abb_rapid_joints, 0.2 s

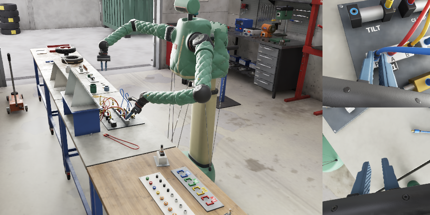R joints 99 77 -112 117 96 -60 -32, 655 -413 1095, 12 31 -94, 93 -36 0, 21. L joints 53 56 -90 121 21 -49 59, 655 165 884, 56 -30 -77, -47 -88 1, 11. Torso joints 847. Base. Camera 1396 2229 1866, -41 -83 -38, -90 43 2
T_ROB_R: MoveAbsJ [99.4,76.8,-112.3,117.1,95.9,-60.4,-32.0], vmax, fine, tool0;
T_ROB_R: g_MoveTo 21.0;
T_ROB_L: MoveAbsJ [52.8,55.6,-90.0,120.8,20.8,-48.8,59.1], vmax, fine, tool0;
T_ROB_L: g_MoveTo 10.7;
Set_torso [847.1];
Set_base [0.0,0.0,0.0];

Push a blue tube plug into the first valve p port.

T_ROB_R: MoveAbsJ [99.4,76.6,-112.3,116.9,96.0,-60.5,-32.0], vmax, fine, tool0;
T_ROB_L: MoveAbsJ [51.9,54.5,-90.2,118.8,20.9,-48.3,59.0], vmax, fine, tool0;
T_ROB_L: g_MoveTo 0.0;
